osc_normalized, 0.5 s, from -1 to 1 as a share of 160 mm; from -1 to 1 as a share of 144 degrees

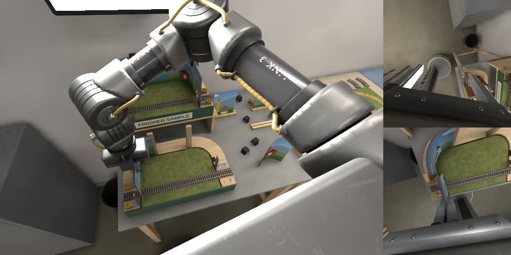R 416 33 245, 0 0 -100, -17 -99 0, 3. L 330 401 497, 0 -1 -100, 82 -57 0, 110. Base. Head -23 52. Camera 119 -28 767, 57 -24 -79, -39 -92 0

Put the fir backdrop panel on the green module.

[0.007, 0.120, -0.160, -0.002, 0.001, 0.005, 1.00, 0.000, 0.000, 0.000, 0.000, 0.000, 0.000, -1.00, 0.000, 0.000, 0.000, 0.000, 0.000]
